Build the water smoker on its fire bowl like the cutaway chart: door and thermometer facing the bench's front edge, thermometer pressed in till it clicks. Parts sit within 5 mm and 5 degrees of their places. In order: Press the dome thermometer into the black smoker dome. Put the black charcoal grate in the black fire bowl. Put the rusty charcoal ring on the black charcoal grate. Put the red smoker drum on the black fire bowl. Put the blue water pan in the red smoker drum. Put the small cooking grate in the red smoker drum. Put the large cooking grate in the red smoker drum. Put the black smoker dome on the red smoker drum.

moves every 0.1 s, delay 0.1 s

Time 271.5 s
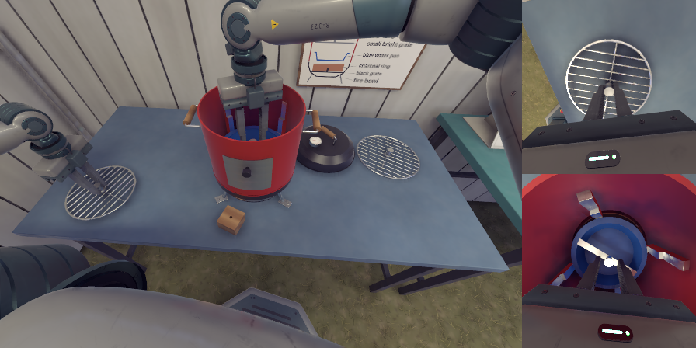C552 R493592352501600497595500532040e570512319 L368636345500600500512500599021e336561265

R501432499 L540441502500512501500
R504435499 L543441502500513500500
R510442500 L544441502499514499500
R527456505 L544441502499515499500
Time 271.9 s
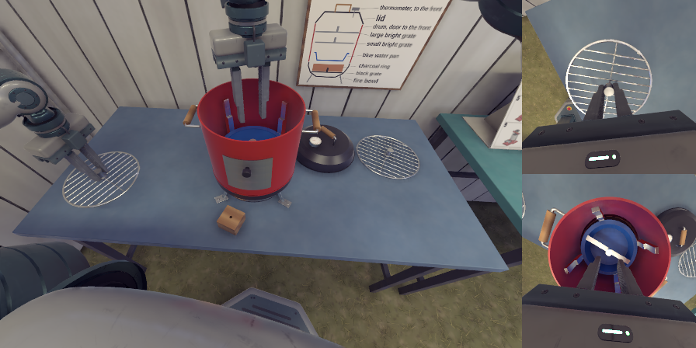C552 R493568352501600497595500532040e569500314 L381615346500600501527499596021e337557275

R544468511500501500510 L544441502499515500500
R559479515e538494489 L544441502500515500500
R566485516 L544440502500516500500
R569491516501501500500 L542440501500516500500
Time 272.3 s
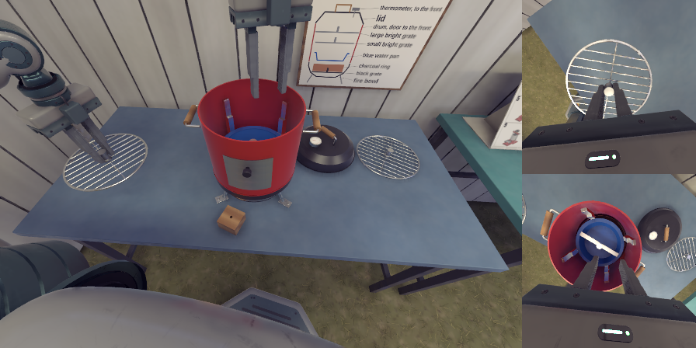C552 R504558355501600497595500531050e576497311 L394598347500600500541500591021e339551285

R569495516 L541440501500517500500
R569502517 L541441501500517500500
R568508517500501500500 L543441502500517500500e523457538
R565519516500502500500 L545443502500517500500
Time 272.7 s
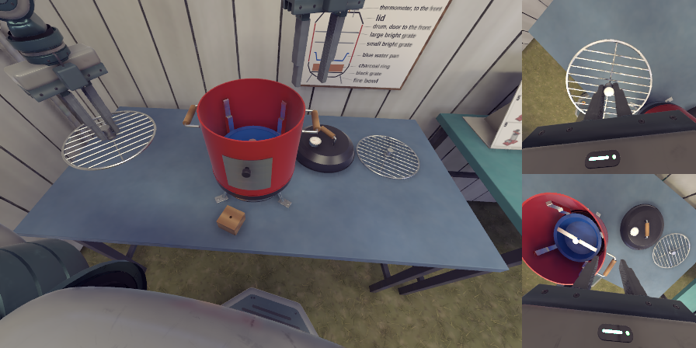C552 R527556361500600498595501530050e591498307 L407579347500600500558500581021e345540298

R562528515 L548446502500517500500
R557537514 L553452501500517500500
R554543513501501499500 L558459502500516500500
R552547513 L564468502500516500500e543457537
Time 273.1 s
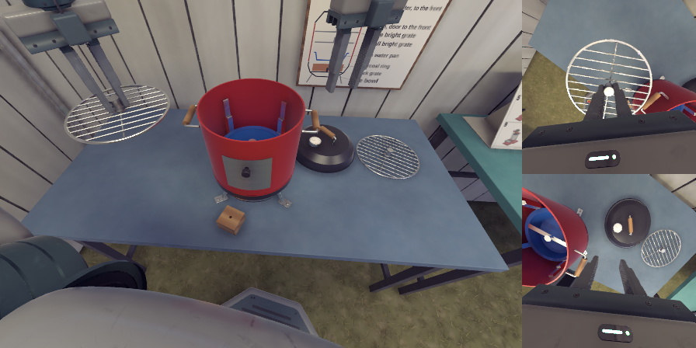C552 R548564367500600498596501529050e604505305 L423561348499600500573500568021e354525310

R551548512501502500500 L567477502500516499500e546461536
R551547512 L570485502500516499500e549466536
R552546512 L571492502500516499500e552472536
R553544513501501499500 L571498502500515499500e555477536
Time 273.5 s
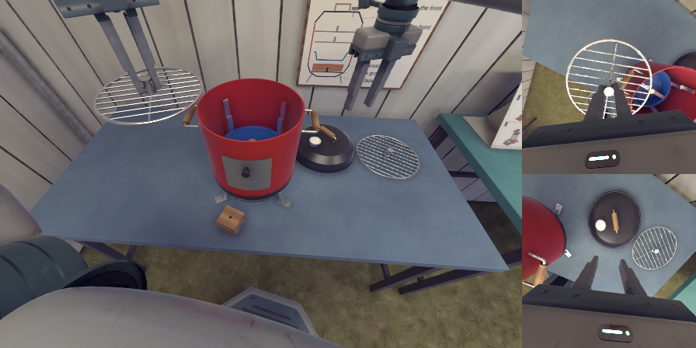C552 R567582372500600498596501527050e616518303 L447552350500600500586500551021e373508325

R554543514 L571502502500515500500e557479534
R555542514501501499500 L571506502500514499500e559484533
R556541514501501500500 L570509502500513499500e560488531
R556541513501502500500 L567512503500512499500e558493529
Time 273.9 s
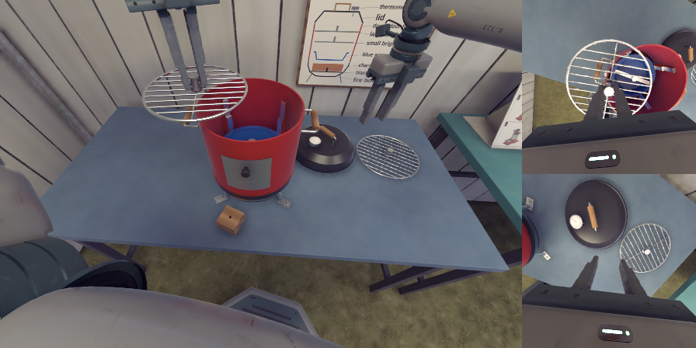C552 R582595376500600498597500526050e621524301 L468552350499600500593501538021e387503334

R556541513 L561513502501510499500e554496525
R555540514 L546513502501508499500e542500519
R555540514502501500500 L530512501501505499500
R552539513 L514507500
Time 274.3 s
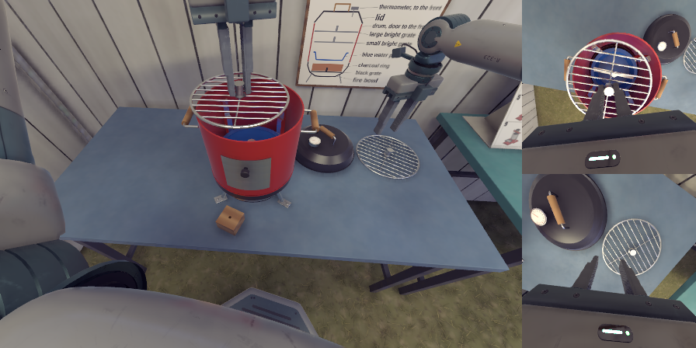C552 R603611382499600499597501524050e625536300 L489557351499600500597501525021e407500343

R547536511 L505503499
R535529509
R523520505
R511511503
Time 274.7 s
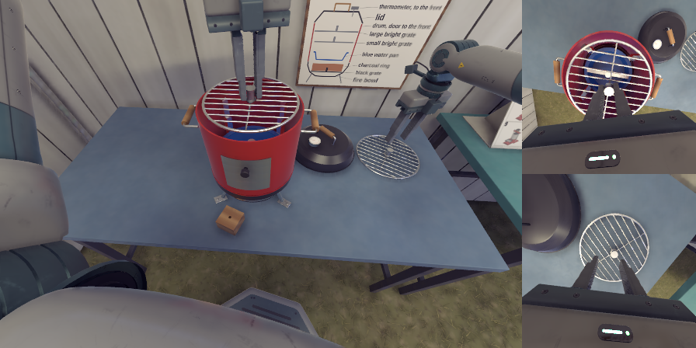C552 R617622385499600500597501524050e625543301 L492559351500600500597500524021e408501343

hold
hold
R500499499
hold
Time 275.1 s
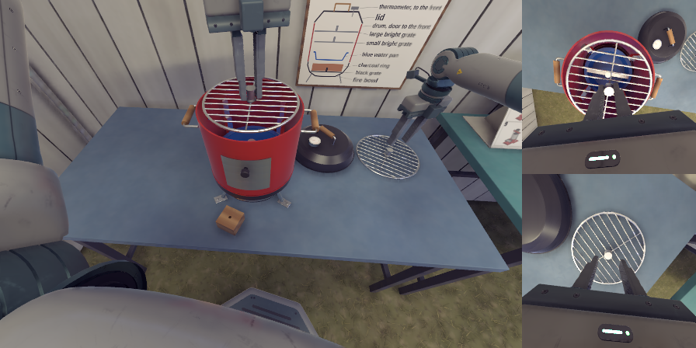C552 R620625386500600500597500524050e624545302 L492559351500600500597500524021e408501343

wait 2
L499499499
R498498498
L498499499
hold
R499499499
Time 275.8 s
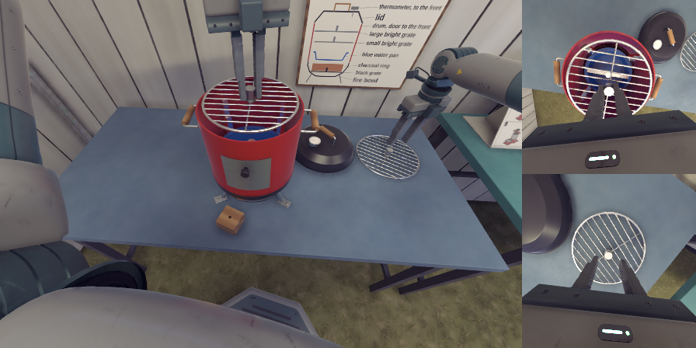C552 R620625386500600500597500524050e625545301 L492559351500600500597500524021e408501343

hold
hold
R499504499 L500505499
R499510499 L500513499
R499521499 L499527500499501500500
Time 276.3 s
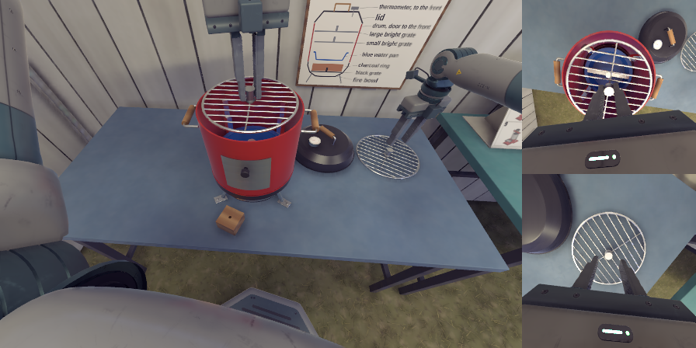C552 R620626386500600500597500524050e624546302 L492561352500600500597500524021e408502344

R498529500 L499538501e499520509
R498532500 L498546501e499523510
R498529500 L499546500e499524510
R499521499 L499539499e500521509
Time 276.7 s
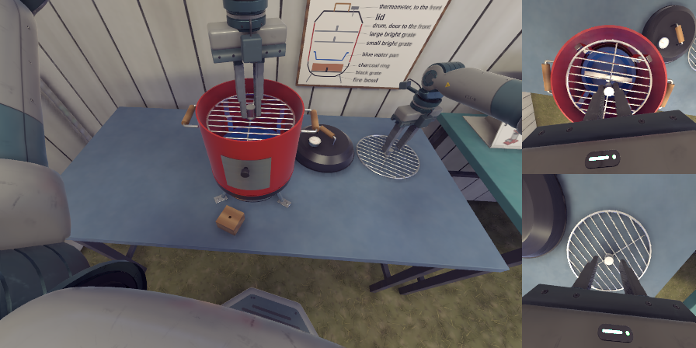C552 R619636387500600500597500524050e623551303 L491575352500600499597500523021e407509346

R499515499 L500530498e501517507
L500520498e501512505
R500503499 L500513498e503509504
Le502504502
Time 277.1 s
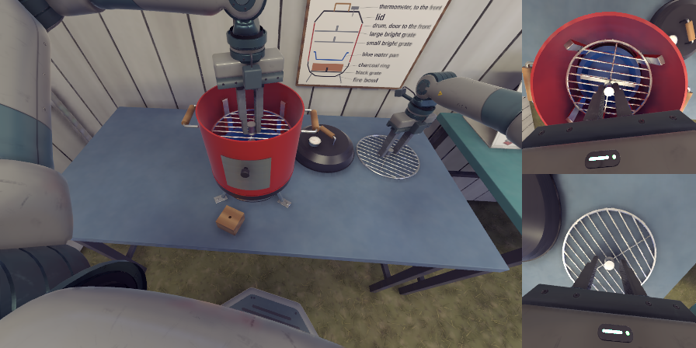C552 R619640387500600500597500524050e622553303 L492583352500600499597500523021e407513348

L500502499
hold
R500499499500501500460
R500499499500501500460
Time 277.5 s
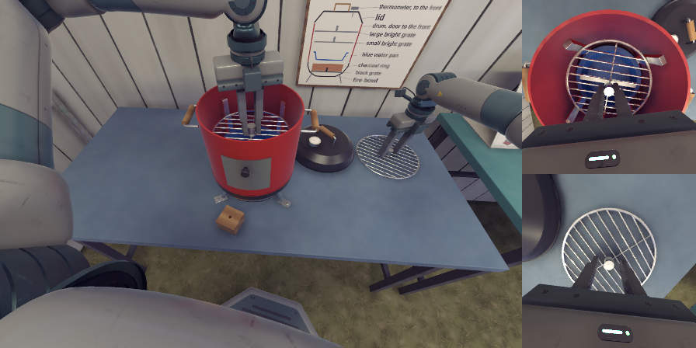C552 R619640387500600500597500524046e622554303 L492584352500600499597500523021e407513349

R499499499500500500460
R499499499500500500479
L499502499500500500519
hold
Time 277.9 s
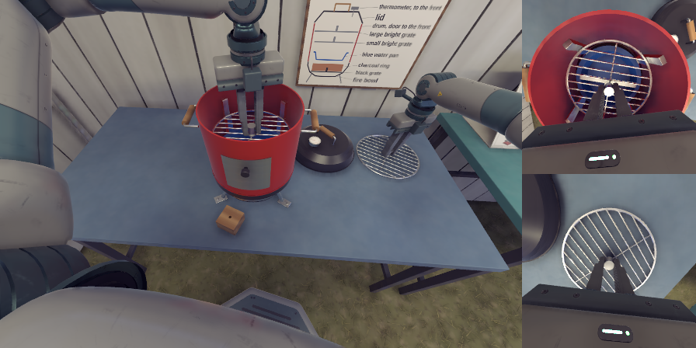C552 R619640387500600500597500523021e622554303 L492584352500600499597500523029e407513349

hold
L500499499
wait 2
R500491498 L500491499
R500481498500499500500 L500482499
